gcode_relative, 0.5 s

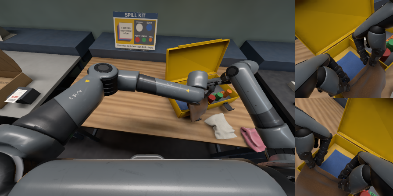R 486 -353 165, -38 10 -92, 87 37 -32, 0, tips 16 37 124, 24 53 126, 6 55 124, -14 42 57. L 459 -265 163, -26 -29 -92, -95 -8 29, 0, tips 17 -36 125, 24 -52 125, 6 -51 125, -14 -43 56. Base. Head 0 55. Camera 122 0 655, 57 0 -82, 0 -100 0

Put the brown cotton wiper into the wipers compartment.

T1 G91 G1 X19.2 Y5.7 Z-25.7 A0.0 B0.7 C-0.3 S0.0
T2 G91 G1 X19.4 Y5.3 Z-26.0 A0.0 B1.3 C0.1 S0.0
